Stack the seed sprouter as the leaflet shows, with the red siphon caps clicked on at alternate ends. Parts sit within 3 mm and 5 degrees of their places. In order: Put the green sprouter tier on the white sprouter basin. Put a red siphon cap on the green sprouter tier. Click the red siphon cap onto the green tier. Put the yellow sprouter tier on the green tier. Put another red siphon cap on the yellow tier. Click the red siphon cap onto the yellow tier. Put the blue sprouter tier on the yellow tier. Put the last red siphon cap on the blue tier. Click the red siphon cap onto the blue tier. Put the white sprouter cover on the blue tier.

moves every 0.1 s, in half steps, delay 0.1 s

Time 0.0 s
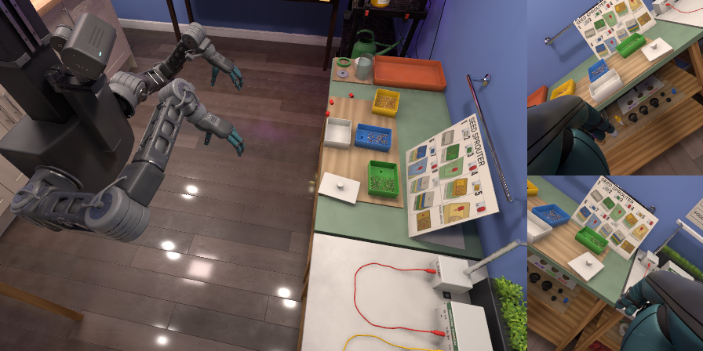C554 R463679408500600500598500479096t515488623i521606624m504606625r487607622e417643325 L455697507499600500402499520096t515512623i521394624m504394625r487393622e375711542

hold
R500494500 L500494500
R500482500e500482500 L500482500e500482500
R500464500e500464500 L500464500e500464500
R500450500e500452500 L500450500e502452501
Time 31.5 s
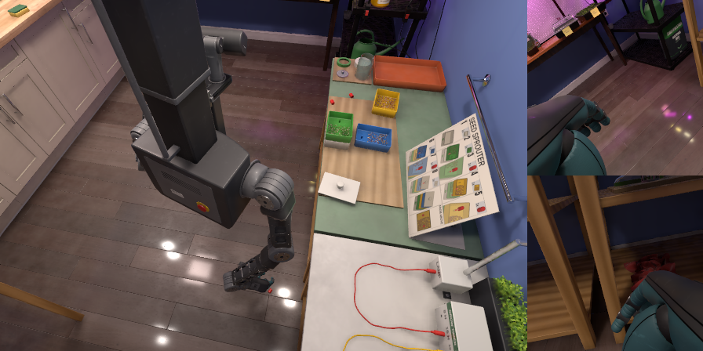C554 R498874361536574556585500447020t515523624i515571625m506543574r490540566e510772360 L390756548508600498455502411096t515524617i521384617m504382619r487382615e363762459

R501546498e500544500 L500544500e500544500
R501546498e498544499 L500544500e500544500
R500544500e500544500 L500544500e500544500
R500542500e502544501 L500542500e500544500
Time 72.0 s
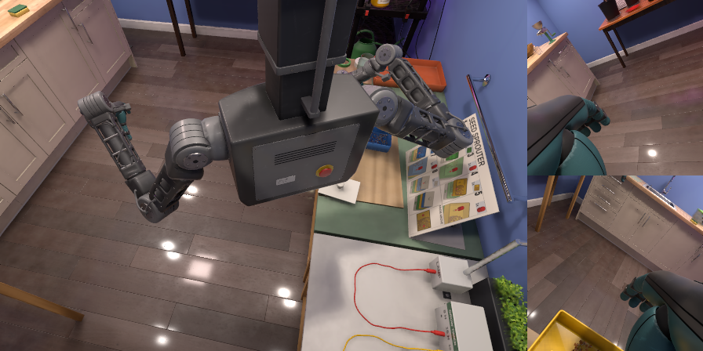C554 R579698486500600498402501518096t515477617i521617617m504617619r488618615e642677410 L367697451507600504531502405096t515524617i521384617m504382619r487382615e409708371

R500458500e500456500 L500458500e500456500
R500460500e500458500 L500460500e501458498
R500458500e500458500 L500458500e500458500
R500458500e500458500 L500458500e502458501
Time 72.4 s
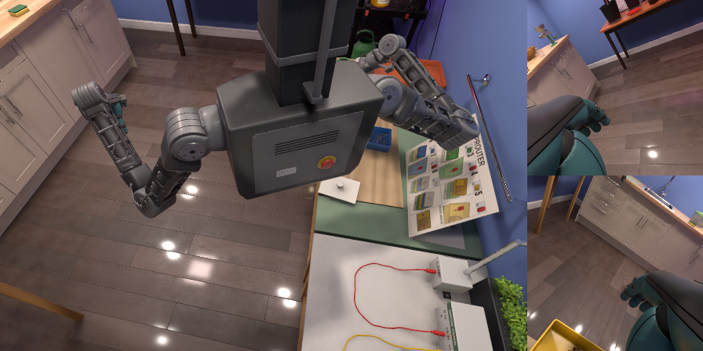C554 R579690486501600498402501518096t515477617i521617617m504617619r488618615e642668410 L367689451507600504531502405096t515524617i521384617m504382619r487382615e409699371

R500456500e500456500 L500456500e500456500
R500456500e500456500 L500456500e500456500
R500458500e500456500 L500458500e501456498
R500456500e500456500 L500456500e500456500
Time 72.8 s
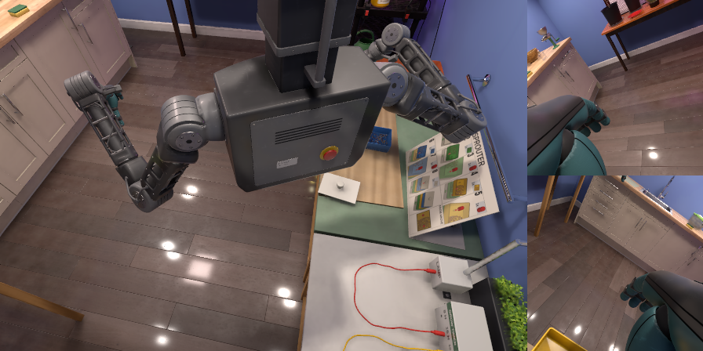C554 R579681486500600498402501518096t515477617i521617617m504617619r488618615e642659410 L367680451507600504531502405096t515524617i521384617m504382619r487382615e409690371

R500458500e500456500 L500458500e500456500
R500456500e500458500 L500456500e500456500
R500456500e500456500 L500456500e500456500
R500456500e500456500 L500458500e502456501
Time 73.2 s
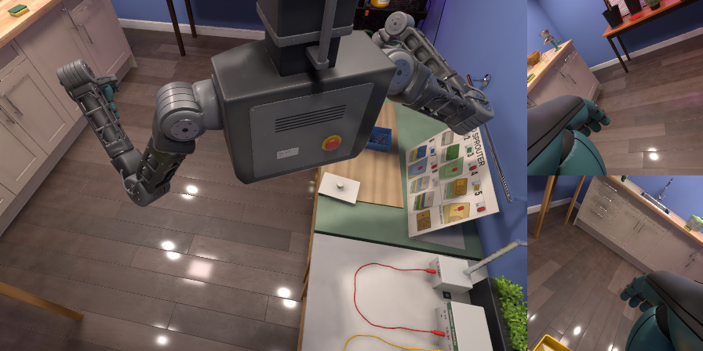C554 R579672486500600498402501518096t515477617i521617617m504617619r488618615e642650410 L367671451507600504531502405096t515524617i521384617m504382619r487382615e409681371

R500458500e500456500 L500458500e503456499
R500464500e499458497 L500464500e504458497
R500474500e499462497 L500472500e506464497
R500486500e499478497 L500486500e504478497
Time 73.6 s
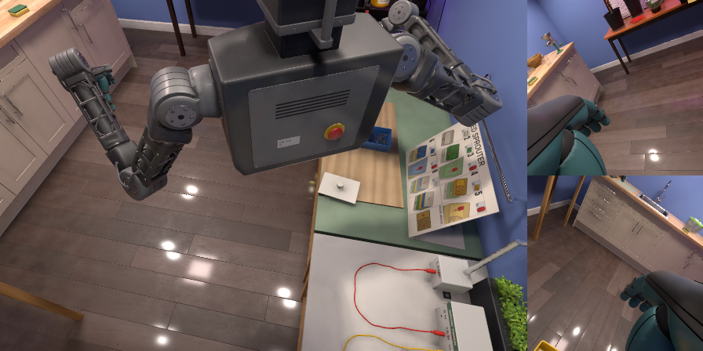C554 R579664486501600498402501518096t515477617i521617617m504617619r488618615e642641410 L367663451507600504531502405096t515524617i521384617m504382619r487382615e409673370

R500494500
hold
hold
hold
L500498500
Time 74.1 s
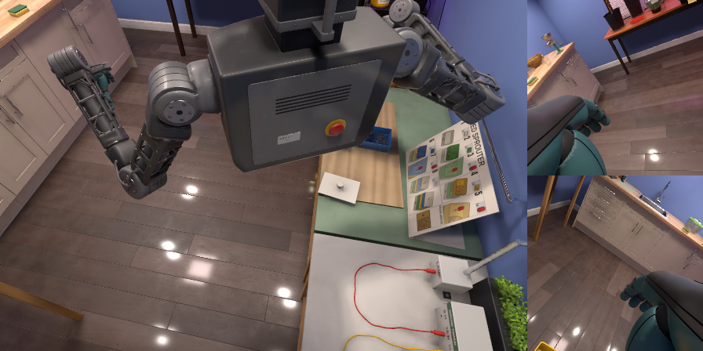C554 R579663486500600498402501518096t515477617i521617617m504617619r488618615e642638409 L367662451507600504531502405096t515524617i521384617m504382619r487382615e410670370

Ri500499501
Rt500502501i499497502m499488503r500493502
Rt500505504i496493505m500450493r500462503
Rt501509505i495490505m501433472r501430480
Rt501509504m502445459r502434455
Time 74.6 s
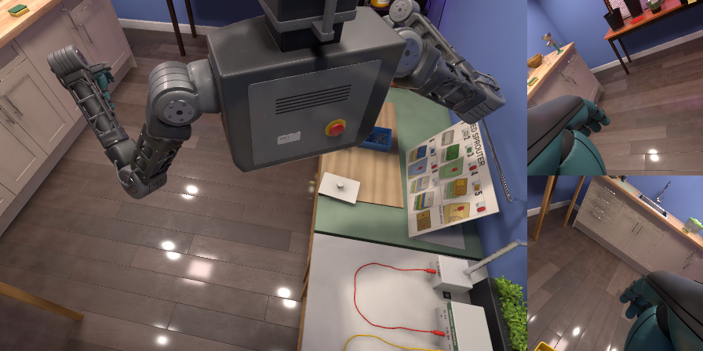C554 R579663486500600498402501518096t515480619i518613621m504583618r488593619e642638409 L367662451507600504531502405096t515524617i521384617m504382619r487382615e410670370

Rt500507502i498494502m502476466r502463454
Rt499503501i499498501m501493481
Rm501499492
Rm500499496r500500494
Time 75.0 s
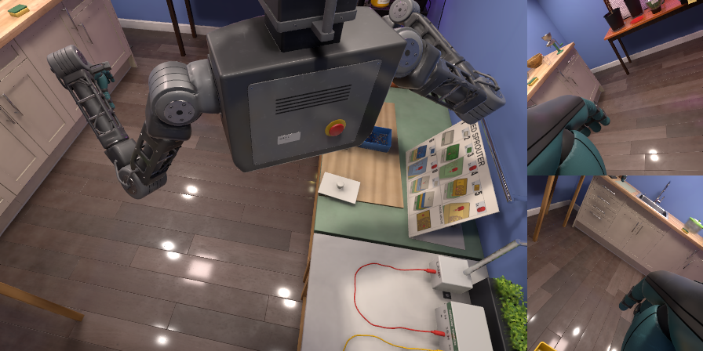C554 R579663486500600498402501518073t515488623i516606623m506544577r490540571e642638409 L367662451507600504531502405096t515524617i521384617m504382619r487382615e410670370

hold
hold
hold
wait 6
R501520514505498498500t500504501i500498501
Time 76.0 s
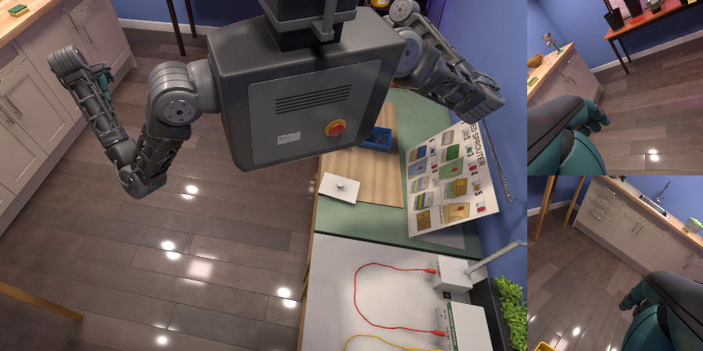C554 R579663486500600498402501518072t515488623i515606624m506544575r490540566e642638409 L367662451507600504531502405096t515524617i521384617m504382619r487382615e410670370

R502542533511494497500t500518502i500488502
R501562551517490498500
R503570564522488498500t500514500i500486500
R504576571523488497500t500510500i500489500
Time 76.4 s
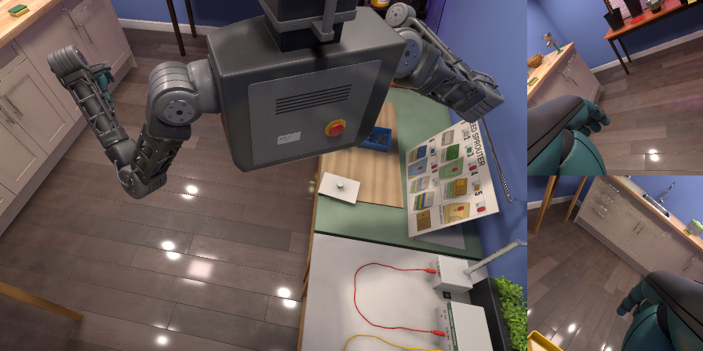C554 R579670492502600504401501515053t515502625i515595626m506544575r490540566e642638411 L367662451507600504531502405096t515524617i521384617m504382619r487382615e410670370

R503576573524488498500t500513500i500489500
R502574574524488498500t500515500i500488500
R503574573523488499500i499489500
R504574575525488500500t500502500i499490500
